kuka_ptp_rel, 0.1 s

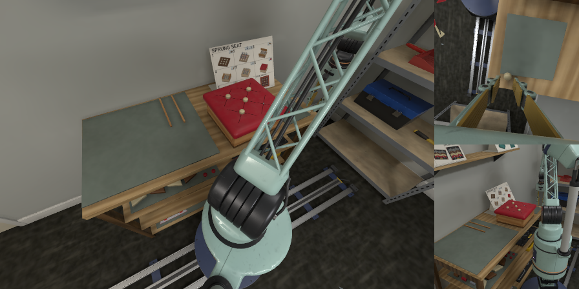R joints 97 42 101 0 37 -158, -62 -781 54, 0 0 -100, 87 -49 0, 40. Torso joints 108. Base. Head -58 54. Camera 19 148 687, 31 -50 -81, -85 -53 0

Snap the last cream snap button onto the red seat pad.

PTP_REL {A1 0.01, A2 0.09, A3 -0.02, A4 0.00, A5 -0.06, A6 0.00}
